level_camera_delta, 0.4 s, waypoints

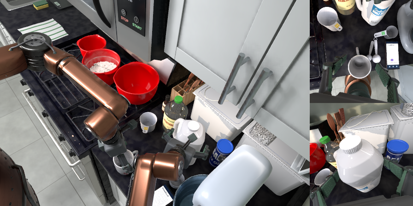R 185 791 463, 40 58 71, 87 0 -49, 138. L -61 816 392, 25 97 8, 31 0 -95, 105. Camera 930, 5 77 63, 100 -6 0

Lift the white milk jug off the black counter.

R505509508500500500500 L496466499500500500500
